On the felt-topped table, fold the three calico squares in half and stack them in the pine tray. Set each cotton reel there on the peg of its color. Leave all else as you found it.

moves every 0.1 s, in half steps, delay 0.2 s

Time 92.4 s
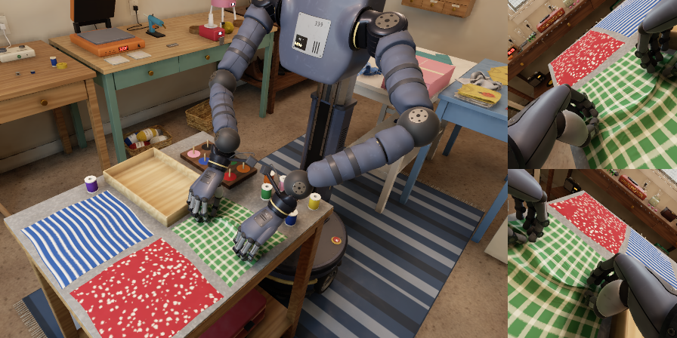C536 R481681438508599491441497419017t516537621i521565624m504572624r488571622l472572609e480626543 L508681412490599508579503561008t517458619i521438623m504431624r488428622l472429609e602598436

Rt500499501i500500501m500497501l500498500 Lt499512501m500495501r500497500
Rt500502500i500498500m500497500r500497500l500497500 Lt499509501m500496501r499500500
R500504500m500497500r500497500l500497500 Lt499507501m500499500r500501500
Rt500503500i500497500m500497500l500497500 Lm500501500
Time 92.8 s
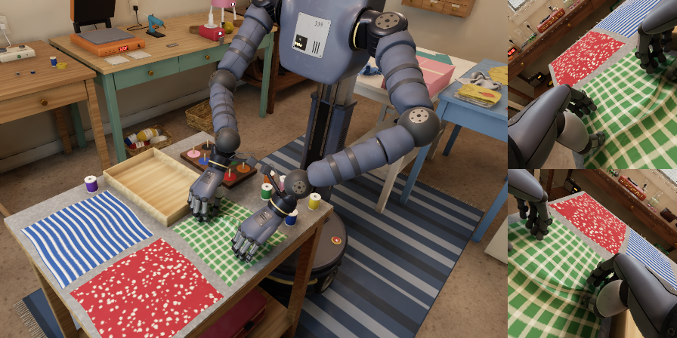C536 R481680438507599490441497419020t515532623i521566625m504569625r488565622l472567609e480626543 L508680412490599508579504561041t515480624i521424626m504424625r488422622l472422609e603598436

Rt500499500i500499500r500498500
Rr500498500l500498500 Lt500504500
Rm500497500
Rt500499501m500498500
Rt500498501 Lt500503500
Ri500501500
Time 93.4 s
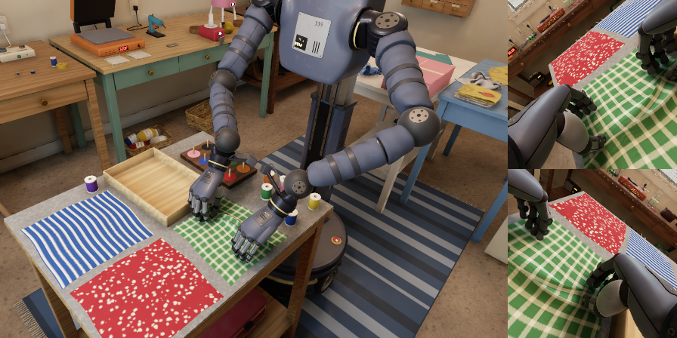C536 R481680438508599490441497419018t515531624i521564625m504566625r488561622l472563609e480626543 L508680412490599508579503561045t515484624i521424626m504424625r488423621l472422609e602598435

Rr500499500l500499500 Lt500502500
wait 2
Rt500499500 Lt500501501
hold
L500504500t500498500i500502500m500501500r500506500l500506500
L500502500i500501500r500501500l500501500
L500498500
L501492498
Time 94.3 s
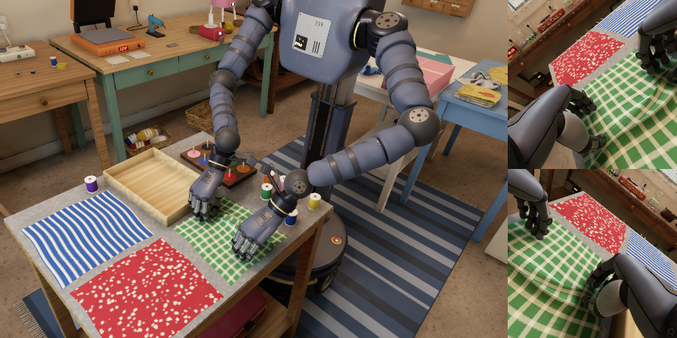C536 R481680438508599490441497419020t515530624i521564625m504566625r488560622l472562609e480626543 L508680412490599508579503561043t515483625i521425626m504424625r488426621l472425609e603598435

L502486499t500503500i500496500m500497500r500496500l500496500
L502484501498500501500
L503484503t500506500i500494500m500494500r500494500l500494500
L507486504
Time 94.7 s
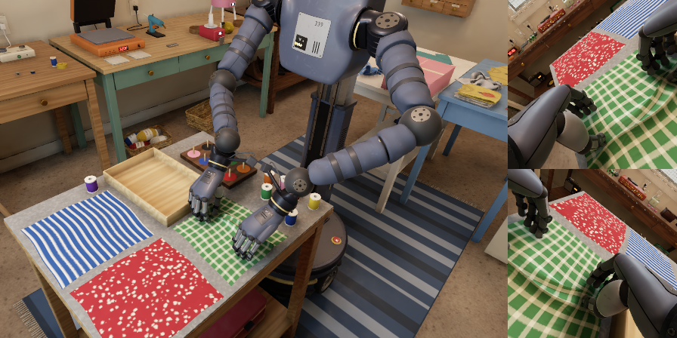C536 R481680438508599490441497419020t515530624i521564625m504566625r488560622l472562609e480626543 L508678412490599508579503561043t515482624i521424626m504424625r488424621l472422610e603597435

L507490504t500503500
L509498506
L506508508
L505516505
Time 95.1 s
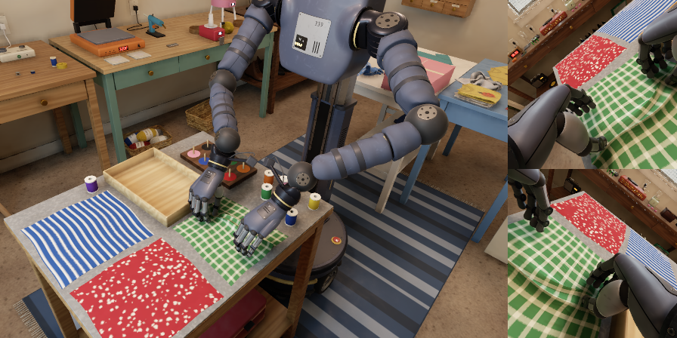C536 R481680438508599490441497419020t515530624i521564625m504566625r488560622l472562609e480626543 L509675412489599506579505561054t515487624i521419626m504419625r488418621l472416610e606596435

L501520502
L500518500
L500516500
L500514500
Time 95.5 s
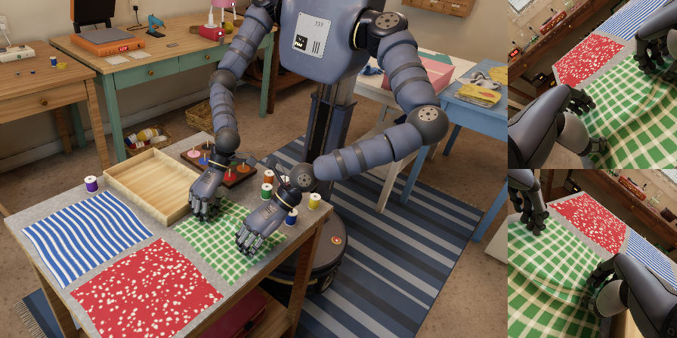C536 R481680438508599490441497419020t515530624i521564625m504566625r488560622l472562609e480626543 L511677413489599507579504561054t515488624i521419626m504418625r488418621l472416610e607597435

hold
hold
hold
hold
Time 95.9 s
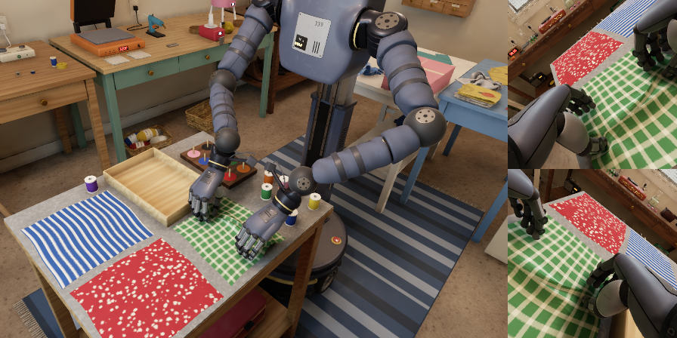C536 R481680438508599490441497419020t515530624i521564625m504566625r488560622l472562609e480626543 L511679413489599507579504561054t515488624i521419626m504418625r488418621l472416610e606598436

L496502499t500503500i500497500m500497500r500497500l501497500
L495502497501498498500t500504500i500496500m500496500r500496500l501496500
L495504497t500506500i500494500m500495500r500495500
L495504497i500496500r500496500l500498500
L497504497m500498500l500498499
hold
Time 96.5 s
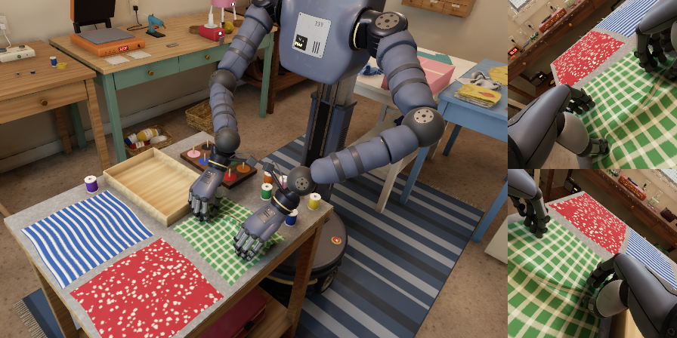C536 R481680438508599490441497419020t515530624i521564625m504566625r488560622l472562609e480626543 L510679413490599507579504562062t515492624i521415626m504415625r488414621l473412609e605598436

hold
hold
R500506500t500503499i500498500m500498500 L500506500
R500508500t500505499i500497500 L500510500
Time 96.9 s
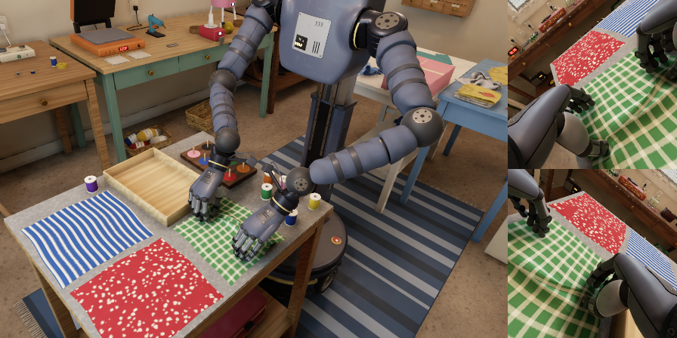C536 R481680438508599490441497419020t515530624i521564625m504566625r488560622l472562609e480626543 L509679412490599507579504562066t515494624i521412626m504413625r488412621l473413610e604598436

Rt500505499 L500512500
L498512499
R500510500t500501500 L499514502
Rt500499501i500501500r500499500 L499516502t500499500
